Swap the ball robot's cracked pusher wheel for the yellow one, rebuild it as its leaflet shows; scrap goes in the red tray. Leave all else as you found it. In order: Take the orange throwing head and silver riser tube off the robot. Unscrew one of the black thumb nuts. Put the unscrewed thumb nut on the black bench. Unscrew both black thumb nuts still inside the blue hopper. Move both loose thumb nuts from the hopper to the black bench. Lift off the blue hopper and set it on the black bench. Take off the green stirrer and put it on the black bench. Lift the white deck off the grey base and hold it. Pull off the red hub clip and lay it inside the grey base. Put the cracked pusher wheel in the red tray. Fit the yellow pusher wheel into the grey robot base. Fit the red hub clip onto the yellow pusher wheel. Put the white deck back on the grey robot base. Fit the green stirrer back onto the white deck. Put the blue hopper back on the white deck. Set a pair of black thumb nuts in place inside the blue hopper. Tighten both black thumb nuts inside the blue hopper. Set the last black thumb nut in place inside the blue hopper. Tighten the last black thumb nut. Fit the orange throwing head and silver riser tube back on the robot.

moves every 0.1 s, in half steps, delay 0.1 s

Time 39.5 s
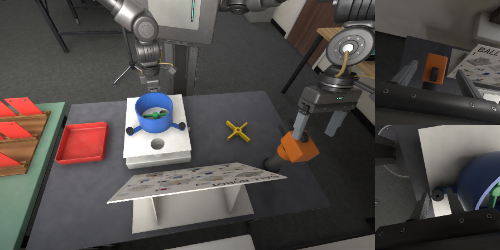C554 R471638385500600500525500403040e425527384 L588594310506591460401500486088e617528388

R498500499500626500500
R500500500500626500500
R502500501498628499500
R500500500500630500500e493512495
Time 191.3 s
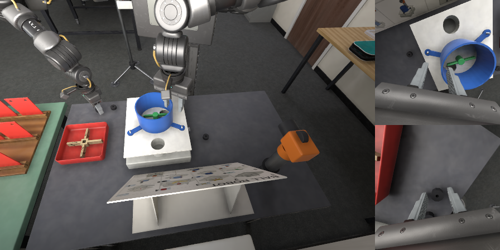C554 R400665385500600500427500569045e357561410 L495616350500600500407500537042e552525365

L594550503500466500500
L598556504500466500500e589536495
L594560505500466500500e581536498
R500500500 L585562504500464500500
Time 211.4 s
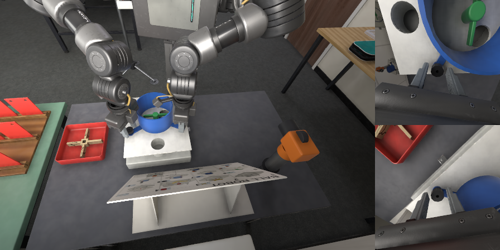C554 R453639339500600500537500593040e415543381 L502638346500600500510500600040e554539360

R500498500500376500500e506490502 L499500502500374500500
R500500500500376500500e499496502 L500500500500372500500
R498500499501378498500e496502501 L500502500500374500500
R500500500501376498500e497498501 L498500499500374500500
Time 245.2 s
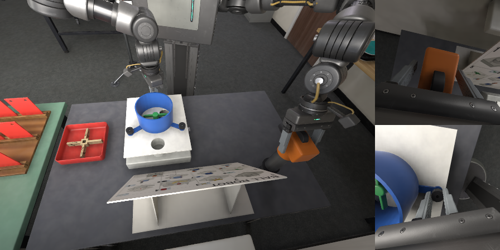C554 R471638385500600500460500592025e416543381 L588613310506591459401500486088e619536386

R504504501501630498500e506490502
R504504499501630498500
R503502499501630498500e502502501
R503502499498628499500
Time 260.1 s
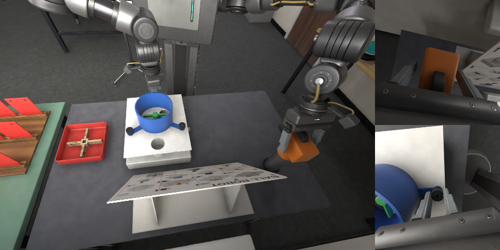C554 R471638385500600500480500598026e417541381 L589613310506591459401500486088e619536386

R500500500500630500500e494510498
R500500500498628499500
R500500500498628499500
R500500500500620500500
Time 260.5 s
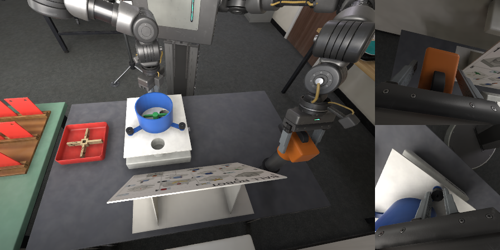C554 R471638385500600500559500581026e416543380 L589613310506591459401500486088e619536386

R500500500500582500500
hold
hold
hold
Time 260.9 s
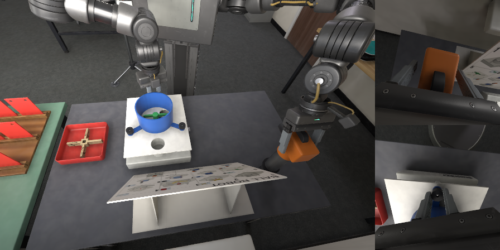C554 R471638385500600500589500546025e415546380 L589613310506591459401500486088e619536386

R500500500500494500514
R500500500500482500500
R500500500500444500500e504490501
R500500500500406500500
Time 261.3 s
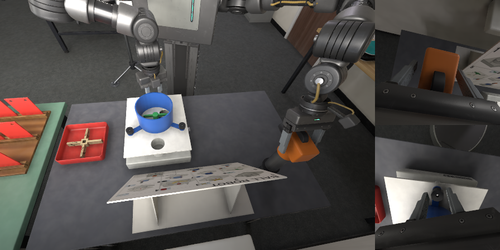C554 R471638385500600500585500552039e415546380 L589613310506591459401500486088e619536386

R499500502500380500500
R499500502500374500500e501482503
R500500500500372500500
R500500500500372500500
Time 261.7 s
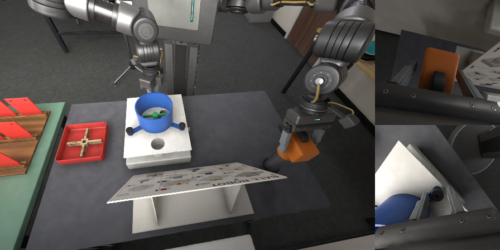C554 R471638385500600500526500597039e416543380 L589613310506591459401500486088e619536386

R500500500500372500500
R500498500500372500500e503482503
R499498502500372500500
R499500502500372500500
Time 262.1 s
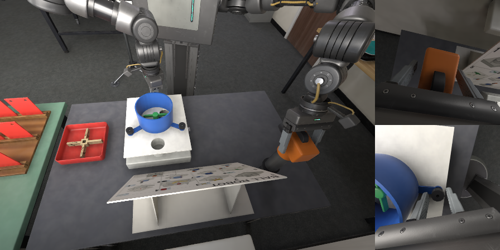C554 R471638385500600500446500584039e417541381 L589613310506591459401500486088e619536386

R500500500500374500500
R500500500500374500500e508484503
R500500500500374500500
R500500500500372500500
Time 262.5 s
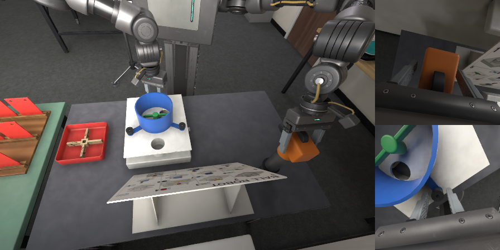C554 R471638385500600500401500517039e418538381 L589613310506591459401500486088e619536386

R500500500500372500500
R500498500500374500500e509482505
R500500500500372500500
R498500499500372500500
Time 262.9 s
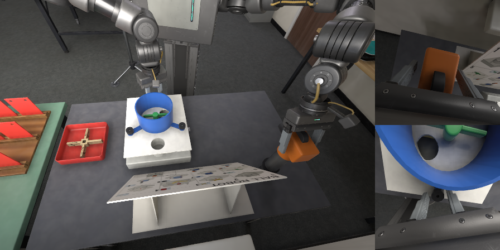C554 R471638385500600500421500439039e420536382 L589613310506591460401500486088e619536386

R499500502500372500500e505482504
R499498502500372500500
R499500502500374500500
R500500500500372500500
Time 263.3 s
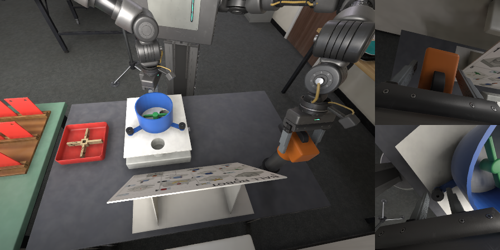C554 R471638385500600500493500400039e421532383 L589613310506591459401500486088e619536386

R500500500500372500500e507484505
R500500500500372500500
R500500500500374500500
R500498500500374500500e509484505
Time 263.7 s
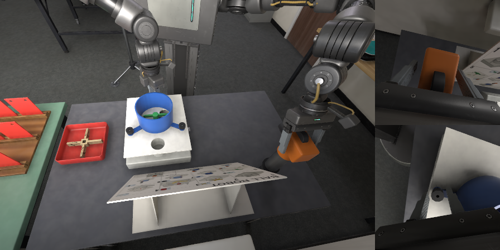C554 R471639385500600500569500428039e423530384 L589613310506591459401500486088e619536386

R500498500500374500500
R498500499500382500500
R500500500500418500500
R498500499
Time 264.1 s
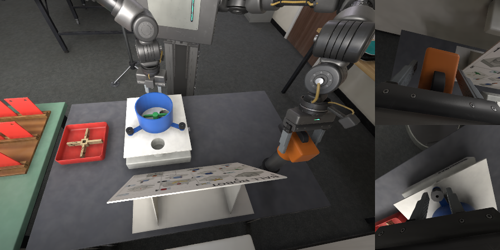C554 R471638385500600500600500499039e425527384 L589613310506591459401500486088e619536386

R500500500500492500500
hold
hold
R500500500502506501460
R500500500501518503500
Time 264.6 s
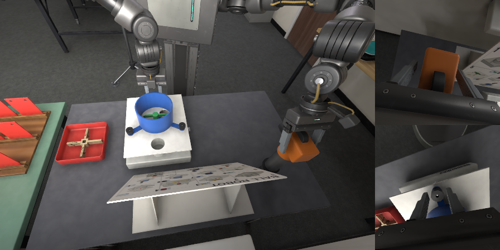C554 R471638385500600500600500507039e425527385 L589613310506591459401500486088e619536386

R500500500499556502500e503502499
R499500502500596500500
R499500502500620500500
R499500502500626500500e491510497
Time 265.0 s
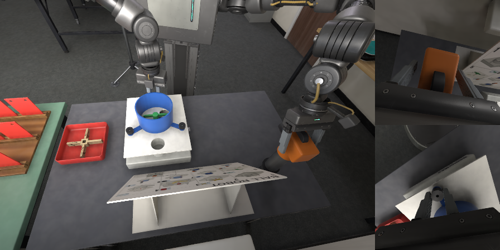C554 R471639385500600500597500475026e425528384 L589613310506591459401500486088e619536386

R500500500498626499500
R502500501498626499500
R502500501500628500500
R502500501500628500500
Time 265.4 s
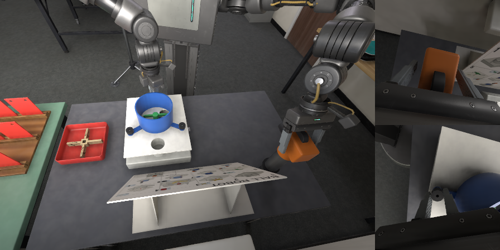C554 R471639385500600500548500412026e423530383 L589613310506591459401500486088e619536386

R502500501500628500500e493512495
R502500501500628500500
R502500501500628500500
R500500500500628500500
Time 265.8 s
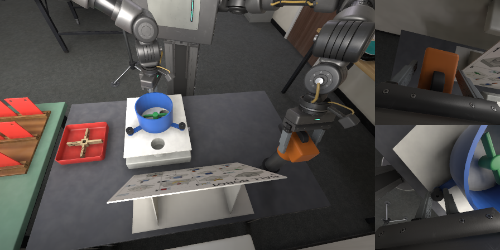C554 R471639385500600500477500403026e421533383 L588613310506591459401500486088e619536386

R500500500500628500500e494512498
R500500500499628502500
R500500500499628502500
R500500500499626502500
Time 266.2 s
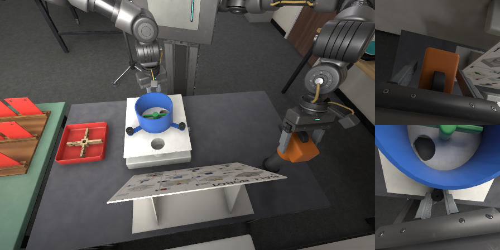C554 R471639385500600501408500462026e419536382 L589613310506591459401500486088e619536386

R500500500497626501500e497512497
R500500500497628501500
R500500500499626502500
R500500500500626500500e499512497
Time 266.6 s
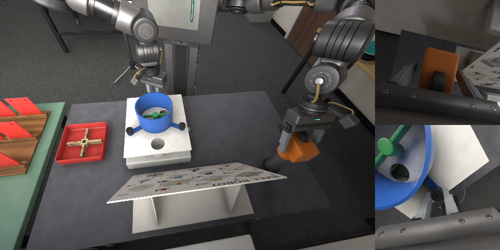C554 R471639385500600500409500542026e418539381 L589613310506591459401500486088e619536386

R500500500500628500500
R500500500500628500500
R500500500500628500500
R500500500500626500500e496510499
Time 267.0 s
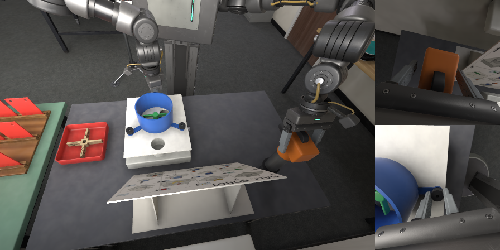C554 R471639385500600500470500596026e417542381 L589613310506591459401500486088e619536386

R500500500500628500500
R500500500500628500500
R500500500500628500500
R500500500500620500500e496510499
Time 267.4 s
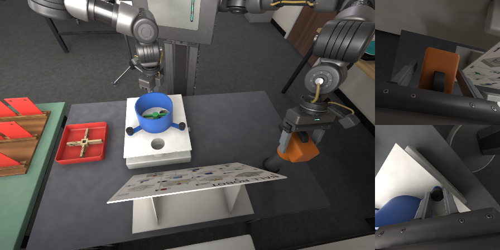C554 R471639385500600500551500586026e416544380 L589613310506591459401500486088e619536386

R500500500500582500500
hold
hold
hold
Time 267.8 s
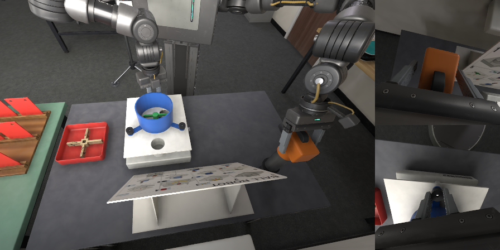C554 R471639385500600500589500546026e415546380 L589613310506591459401500486088e619536386

R500500500500494500514
R500500500499482502500
R500500500499446502500
R500500500500410500500
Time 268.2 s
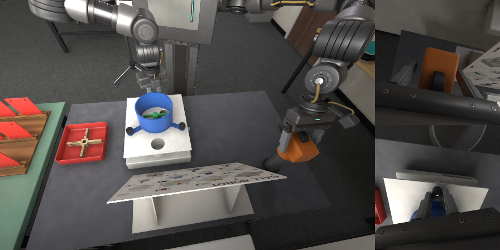C554 R471639385500600500587500549030e416546380 L589613310506591459401500486088e619536386

R499500502500386500500
R499500502500380500500e506484502
R499500502500380500500
R500498500500380500500
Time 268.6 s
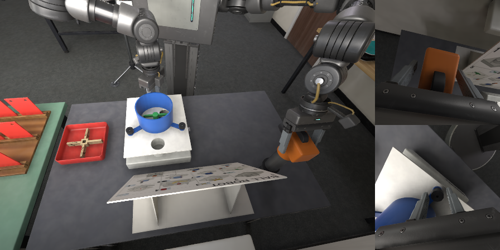C554 R471639385499600500539500592040e416544380 L589613310506591459401500486088e619536386

R500500500500380500500
R500500500500380500500e503482503
R500500500500380500500
R500498500502378501500
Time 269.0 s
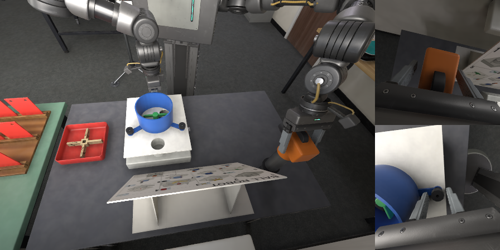C554 R471639385500600500462500593040e417542381 L589613310506591459401500486088e619536386

R499498502502380501500
R500500500500380500500e508486503
R500500500500380500500
R500500500500378500500
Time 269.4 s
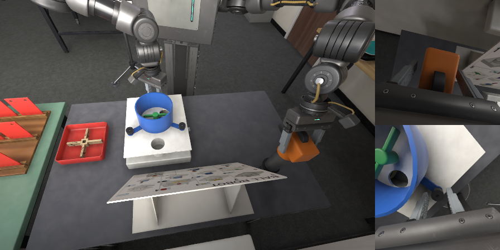C554 R471639385500600500408500539040e418539381 L589613310506591459401500486088e619536386

R499500502500378500500
R498500499500380500500e507484505
R498500499500378500500
R500498500500380500500
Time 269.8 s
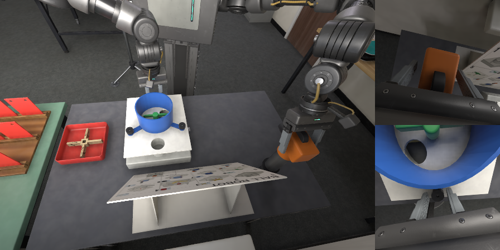C554 R471639385500600500408500461040e420536382 L589613310506591459401500486088e619536386

R501500503500378500500
R500500500500378500500e509482505
R500500500500380500500
R500498500500382500500
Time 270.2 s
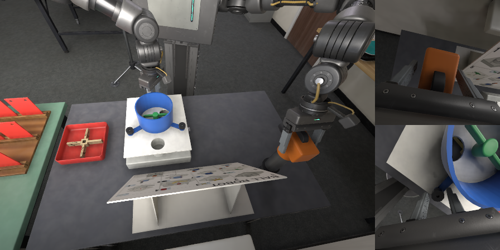C554 R471639385500600500463500407040e421534382 L589613310506591459401500486088e619536386

R499500502502380501500
R500500500502378501500
R498500499500378500500e511482506
R500500500500378500500
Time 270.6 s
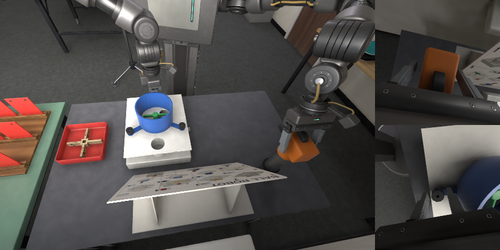C554 R471639385500600500530500405040e422532383 L589613310506591459401500486088e619536386

R500500500500380500500
R500500500502386501500
R498498499500424500500
R500500500500464500500
